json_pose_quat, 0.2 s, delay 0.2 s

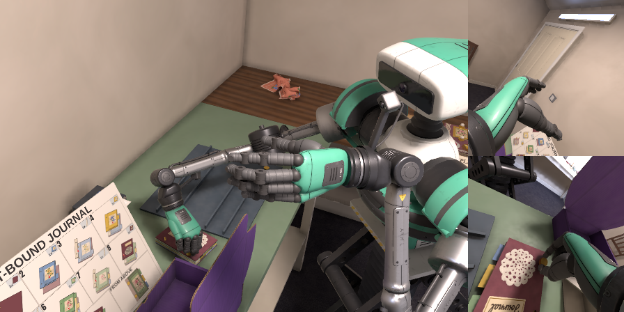R 516 -188 42, 1 0 -100, -44 90 0, 5, tips 15 32 125, 15 62 125, 7 43 73, -10 40 64, -21 39 58. L 500 179 610, 73 -67 -11, -68 -70 -22, 96, tips 15 12 123, 21 -106 124, 4 -106 125, -13 -107 122, -28 -104 102. Base. Camera 708 705 979, -27 -79 -56, -96 28 6
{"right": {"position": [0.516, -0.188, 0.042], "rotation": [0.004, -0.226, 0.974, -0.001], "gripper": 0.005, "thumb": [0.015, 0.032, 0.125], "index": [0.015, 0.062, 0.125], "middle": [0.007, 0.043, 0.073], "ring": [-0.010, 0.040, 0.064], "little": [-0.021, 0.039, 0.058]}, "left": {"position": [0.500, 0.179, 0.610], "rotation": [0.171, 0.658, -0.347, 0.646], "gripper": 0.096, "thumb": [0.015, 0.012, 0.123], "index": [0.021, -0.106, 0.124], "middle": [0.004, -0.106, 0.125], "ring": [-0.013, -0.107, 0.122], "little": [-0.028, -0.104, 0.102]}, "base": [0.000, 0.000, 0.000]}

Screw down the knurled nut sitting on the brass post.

{"right": {"position": [0.516, -0.192, 0.039], "rotation": [0.003, 0.122, 0.993, -0.003], "gripper": 0.000, "thumb": [0.016, 0.046, 0.120], "index": [0.017, 0.049, 0.121], "middle": [0.007, 0.043, 0.069], "ring": [-0.010, 0.040, 0.060], "little": [-0.021, 0.039, 0.055]}}
